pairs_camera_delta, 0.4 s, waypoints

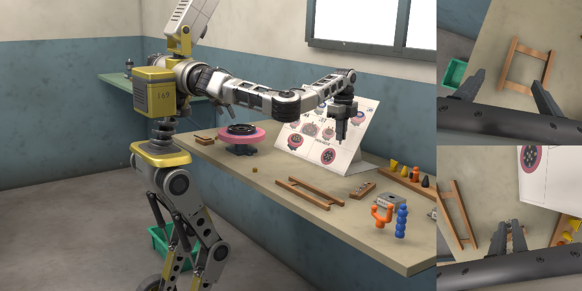R 430 -31 1615, 1 96 29, 78 -19 59, 11. L 41 -152 2215, 40 73 55, 60 24 -76, 82. Base. Camera 619, 0 -95 -30

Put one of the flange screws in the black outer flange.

R: position x=-88 y=-24 z=+77 rotation rx=+0.0 ry=-38.9 rz=-11.6 grip=-11
